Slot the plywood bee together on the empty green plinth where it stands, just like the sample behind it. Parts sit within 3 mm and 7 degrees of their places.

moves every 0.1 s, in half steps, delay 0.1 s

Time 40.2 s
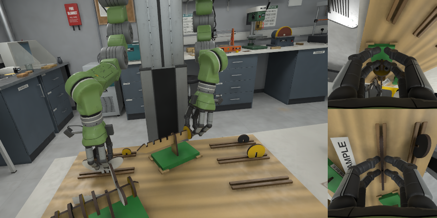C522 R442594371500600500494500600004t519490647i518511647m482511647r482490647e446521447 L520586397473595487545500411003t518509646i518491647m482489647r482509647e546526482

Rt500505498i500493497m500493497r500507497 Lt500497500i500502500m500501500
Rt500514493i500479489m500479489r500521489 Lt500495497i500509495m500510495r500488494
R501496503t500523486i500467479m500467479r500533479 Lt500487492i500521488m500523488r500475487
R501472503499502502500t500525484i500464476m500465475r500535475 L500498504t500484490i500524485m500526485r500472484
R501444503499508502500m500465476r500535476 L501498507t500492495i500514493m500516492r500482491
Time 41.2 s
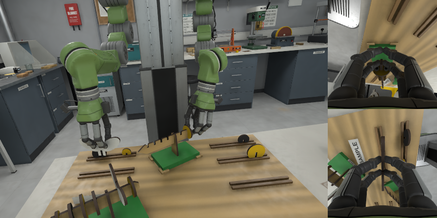C522 R444574372500600499510501599000t519494646i518509646m482508646r482493646e447516449 L520586398473595487545500411000t518508645i518494645m482489647r482507647e546526483

R578468518502536501500 Lt500490495i500514493m500519491r500481490
R587484520502538501500 Lt500481489i500527484m500531482r500469480
R590490522501538498500 Lt500479488i500529482m500534479r500466478
R592494523501536498500e522500505 Lt500487493i500519489m500525487r500475486e500502500
R592496523500536500500 Lt500494497i500509496m500516493r500484493
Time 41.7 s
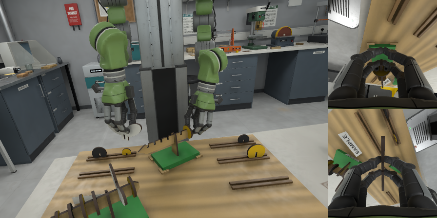C522 R467565377500600500547500588000t519493646i518509646m482508646r482493646e454515452 L521586398473596487545500411000t518506644i518496644m482490646r482506646e546526483

R590496522500536500500 Lt500502500i500498501m500506498r500494498
R590494522501536498500 Lt500502500i500497501m500505498r500495498
R593494521499536497500 Lt500502500m500505498
R591496520499536497500
R588496521501536498500 Lt500490496i500513493m500519491r500481490
